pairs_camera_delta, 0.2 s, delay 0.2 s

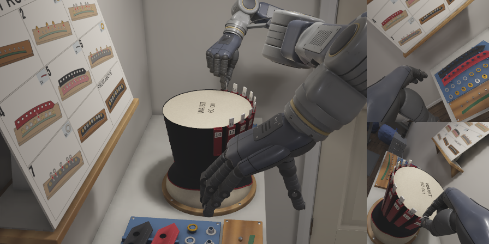R 116 -110 1199, -6 96 29, -57 21 -80, 0, tips 15 39 124, 16 53 126, 6 45 63, -10 42 56, -22 42 51. L 97 106 576, 5 89 46, 99 2 -15, 96, tips 15 12 123, 21 -106 124, 4 -106 125, -13 -107 122, -28 -104 102. Base. Camera 728, -5 -89 -46

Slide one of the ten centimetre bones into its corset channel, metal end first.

R: position x=+0 y=+0 z=+0 rotation rx=+0.1 ry=+0.0 rz=+0.0 grip=+3 thumb thumb_x=+0 thumb_y=-7 thumb_z=+0 index index_x=-1 index_y=+7 index_z=+0 middle middle_x=+0 middle_y=-1 middle_z=+1 ring ring_x=+0 ring_y=+0 ring_z=+1 little little_x=+0 little_y=+0 little_z=+2 | L: position x=+0 y=+0 z=+0 rotation rx=+0.1 ry=+0.0 rz=+0.0 | base forward=+0 left=+0 turn_left=+0.0
